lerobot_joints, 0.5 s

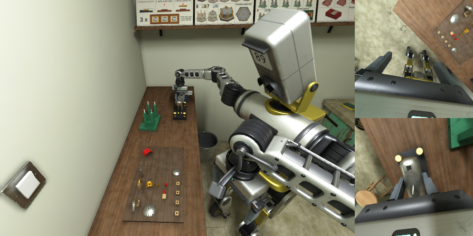R joints 99 121 -106 63 -81 83 -113, 75 -708 128, 11 14 -98, 81 -58 1, 44. L joints 119 40 -91 107 117 -100 69, 379 140 378, 0 0 -100, 0 -100 0, 110. Torso joints 477. Base. Camera 596 275 809, -36 -71 -61, -88 47 -3
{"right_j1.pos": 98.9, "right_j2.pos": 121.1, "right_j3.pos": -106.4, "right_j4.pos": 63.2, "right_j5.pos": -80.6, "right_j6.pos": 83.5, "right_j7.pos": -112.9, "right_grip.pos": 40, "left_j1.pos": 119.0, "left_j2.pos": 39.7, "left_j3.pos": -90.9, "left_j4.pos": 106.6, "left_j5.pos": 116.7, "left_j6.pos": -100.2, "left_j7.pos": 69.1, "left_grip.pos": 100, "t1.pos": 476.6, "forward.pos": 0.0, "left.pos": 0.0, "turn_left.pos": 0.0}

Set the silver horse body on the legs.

{"right_j1.pos": 99.7, "right_j2.pos": 118.9, "right_j3.pos": -108.6, "right_j4.pos": 57.6, "right_j5.pos": -80.0, "right_j6.pos": 83.7, "right_j7.pos": -120.1, "right_grip.pos": 34, "left_j1.pos": 119.0, "left_j2.pos": 39.7, "left_j3.pos": -90.9, "left_j4.pos": 106.6, "left_j5.pos": 116.7, "left_j6.pos": -100.2, "left_j7.pos": 69.1, "left_grip.pos": 100, "t1.pos": 476.7, "forward.pos": 0.0, "left.pos": 0.0, "turn_left.pos": 0.0}
